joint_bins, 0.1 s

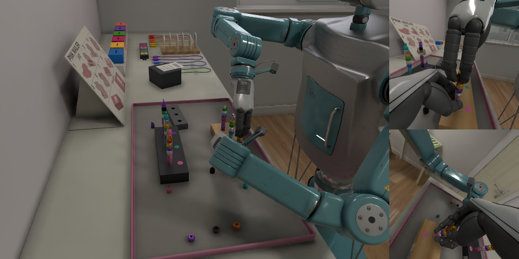R joints 110 17 -91 110 80 -55 28, 433 78 135, 0 -1 -100, 35 94 -1, 5, tips 12 37 123, 23 56 124, 6 58 125. L joints 52 31 -35 94 100 -86 -3, 437 81 65, -64 -36 -67, -48 88 -1, 5, tips 15 -35 124, 24 -55 125, 7 -56 125. Torso joints 204. Base. Camera 686 693 547, -17 -83 -54, -98 18 3

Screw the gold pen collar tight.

131 121 127 133 112 107 176 0 128 128 128 128 128 128 128 127 127 128 128 128 128 128 128 128 0 128 128 128 128 128 128 128 128 128 128 128 128 128
